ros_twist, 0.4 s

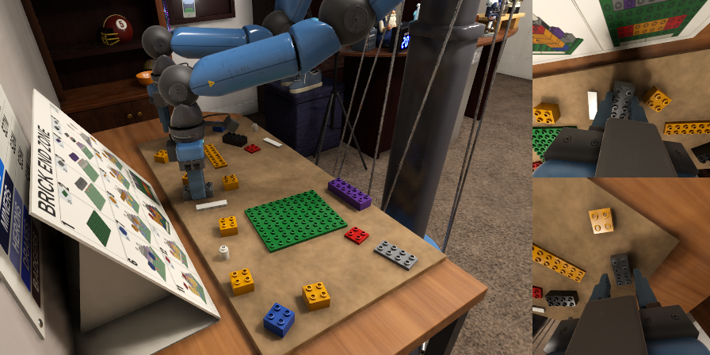R 559 -282 61, -1 0 -100, 63 -78 0, 43. L 603 -10 31, 0 0 -100, -35 -94 0, 30. Base. Camera 776 605 446, -41 -74 -54, -86 51 -4

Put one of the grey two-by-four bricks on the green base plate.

right_twist: {linear: {x: 0.000, y: 0.000, z: 0.000}, angular: {x: 0.00, y: 0.00, z: 0.00}}
right_gripper: {position: 0.043}
left_twist: {linear: {x: -0.010, y: 0.014, z: 0.052}, angular: {x: 0.00, y: 0.00, z: 0.07}}
left_gripper: {position: 0.000}
cmd_vel: {linear: {x: 0.000, y: 0.000}, angular: {z: 0.000}}
